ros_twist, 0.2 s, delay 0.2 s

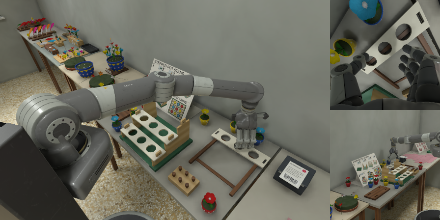R 565 -526 91, 0 0 -100, -97 -26 0, 88, tips 0 -57 176, 30 54 178, 0 54 178, -30 54 178. Base. Camera -200 -419 856, 72 28 -63, 31 -95 -6

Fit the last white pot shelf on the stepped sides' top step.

twist: {linear: {x: 0.001, y: 0.000, z: -0.019}, angular: {x: 0.00, y: 0.00, z: -1.08}}
gripper: {position: 0.089}
thumb: {thumb_x: 0.000, thumb_y: 0.000, thumb_z: 0.000}
index: {index_x: 0.000, index_y: 0.000, index_z: 0.000}
middle: {middle_x: 0.000, middle_y: 0.000, middle_z: 0.000}
ring: {ring_x: 0.000, ring_y: 0.000, ring_z: 0.000}
cmd_vel: {linear: {x: 0.000, y: 0.000}, angular: {z: 0.00}}
